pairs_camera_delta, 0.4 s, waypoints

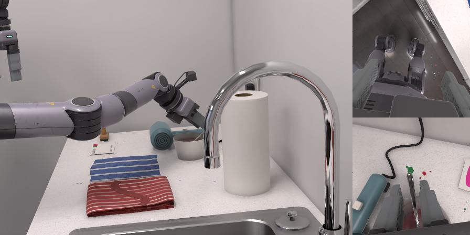R 75 18 1510, 64 50 58, 58 18 -80, 26. L -473 -116 1414, 7 97 23, 77 10 -63, 94. Camera 465, -7 -97 -23

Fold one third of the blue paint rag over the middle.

R: position x=-43 y=-38 z=-38 rotation rx=-0.3 ry=+1.1 rz=+2.1 | L: position x=+0 y=+0 z=+0
